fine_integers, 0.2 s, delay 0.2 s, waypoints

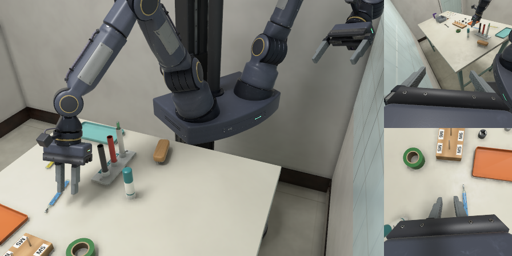R 230 -674 55, 28 -29 -91, -71 -70 0, 28. L 425 72 298, 17 -84 -51, -96 -1 -30, 110. Camera 933 -759 659, -69 47 -56, 56 83 -1
23025,-67357,5487,26996,-11306,5713,2778,42478,7193,29839,15476,-18051,11782,11000

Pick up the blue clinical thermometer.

21962,-67885,5529,26999,-11300,5712,2778,42413,7225,29864,15470,-18050,11793,11000
